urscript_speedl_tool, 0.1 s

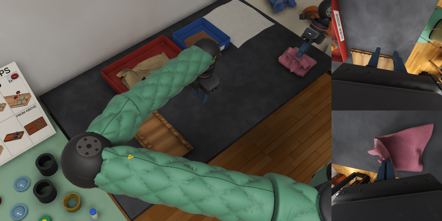R 568 1031 1045, -35 89 -28, 66 45 60, 3. L 119 938 749, 0 100 0, 62 0 -78, 36. Base. Camera 1091, 0 81 59, 100 0 0

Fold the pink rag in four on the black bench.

speedl(in_tool([-0.003, 0.058, 0.002, 0.35, 0.01, -0.04]), a=5) # right
rq_move(255) # right
speedl(in_tool([0.000, 0.000, 0.000, 0.00, 0.00, 0.00]), a=5) # left
rq_move(173) # left
set_base([0.000, 0.000, 0.00])
